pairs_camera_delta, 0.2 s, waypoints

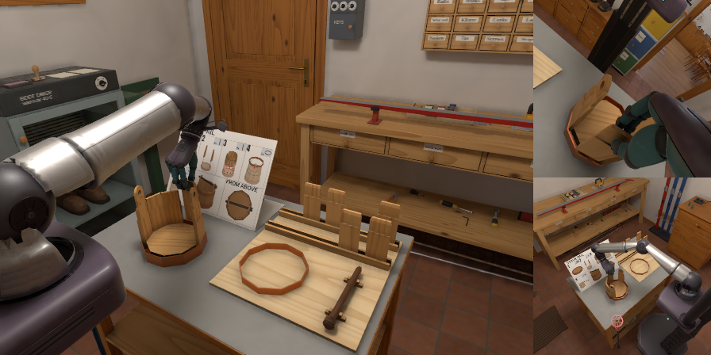R -238 23 1055, 3 90 43, -45 40 -80, 4, tips 15 37 124, 23 56 125, 6 56 125, -10 43 56, -22 42 51. Base. Camera 669, -3 -89 -46

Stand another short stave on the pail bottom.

position x=-5 y=+2 z=+3 rotation rx=+0.1 ry=-1.3 rz=-0.6 grip=-4 thumb thumb_x=+2 thumb_y=+19 thumb_z=-7 index index_x=-2 index_y=-10 index_z=-4 middle middle_x=+0 middle_y=-9 middle_z=-4 ring ring_x=+0 ring_y=+0 ring_z=+0 little little_x=+1 little_y=-1 little_z=+1 | base forward=+0 left=+0 turn_left=+0.0
